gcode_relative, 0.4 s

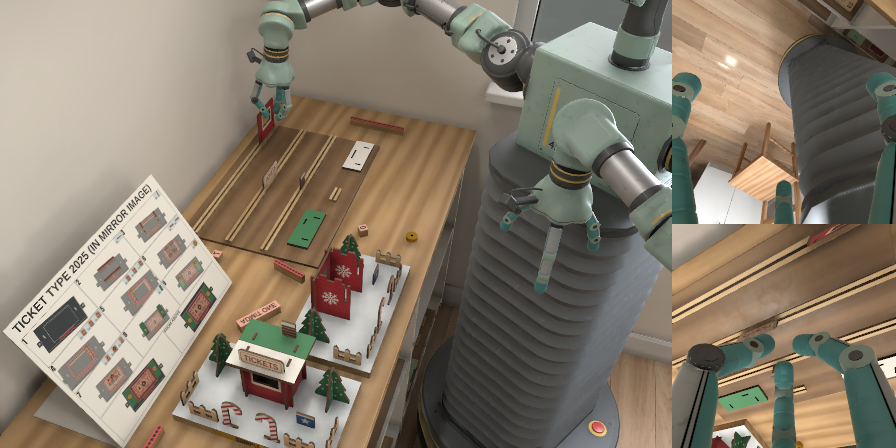R 274 -725 172, 9 -4 -100, -90 42 -10, 20, tips 0 -18 147, 15 9 146, -16 9 147. L 310 89 317, 0 0 -100, 0 -100 0, 142, tips 0 82 147, 71 -41 147, -71 -41 147. Base. Camera 1062 436 1053, -48 -56 -67, -76 65 0

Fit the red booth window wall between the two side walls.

T1 G91 G1 X-37.7 Y-78.4 Z-12.7 A-0.6 B-1.5 C-23.8 S19.8
